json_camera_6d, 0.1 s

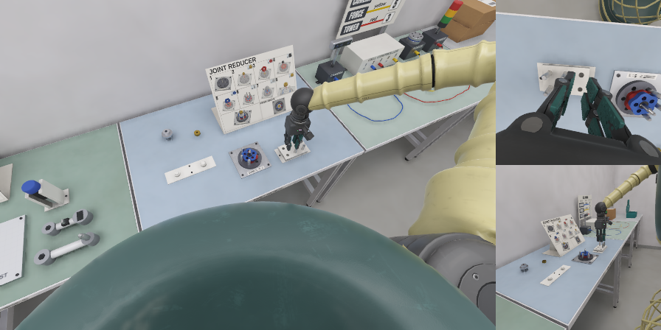R 185 -93 926, 0 51 86, -98 18 -10, 23. Base. Head -12 60. Camera 853, 0 -51 -86
{"arm": {"position": [0.185, -0.093, 0.926], "rotation": [0.208, 0.841, -0.499, -0.978, 0.180, -0.104], "gripper": 0.023}, "base": [0.000, 0.000, 0.000], "head": [-0.207, 1.038]}

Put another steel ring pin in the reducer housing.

{"arm": {"position": [0.210, -0.092, 0.943], "rotation": [0.244, 0.834, -0.495, -0.970, 0.212, -0.122], "gripper": 0.023}, "base": [0.000, 0.000, 0.000], "head": [-0.208, 1.038]}
